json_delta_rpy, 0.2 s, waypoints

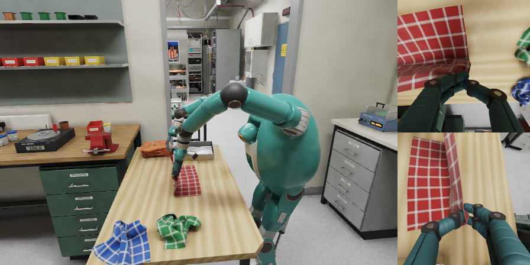R 563 -161 131, 27 46 -85, 96 -1 30, 0, tips 0 0 140, 12 6 145, -12 3 144. L 543 123 129, 26 -7 -96, 19 98 -2, 0, tips 0 0 140, 12 1 142, -12 -5 144. Base. Camera 526 1110 668, -10 -94 -32, -99 11 -2

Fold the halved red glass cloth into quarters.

{"right": {"position": {"x": -21.0, "y": -7.8, "z": -15.0}, "rotation": {"roll": 0.0, "pitch": -0.1, "yaw": 0.4}, "thumb": {"thumb_x": 0.0, "thumb_y": 19.2, "thumb_z": -12.8}, "index": {"index_x": 0.0, "index_y": -20.4, "index_z": -11.3}, "middle": {"middle_x": 0.0, "middle_y": -16.6, "middle_z": -9.7}}, "left": {"position": {"x": -21.0, "y": -7.8, "z": -5.0}, "rotation": {"roll": 1.5, "pitch": -3.0, "yaw": 1.5}, "thumb": {"thumb_x": 0.0, "thumb_y": -16.2, "thumb_z": -11.8}, "index": {"index_x": 0.0, "index_y": 12.3, "index_z": -7.1}, "middle": {"middle_x": 0.0, "middle_y": 19.2, "middle_z": -10.6}}, "base": {"forward": -0.2, "left": -0.1, "turn_left": 0.0}}
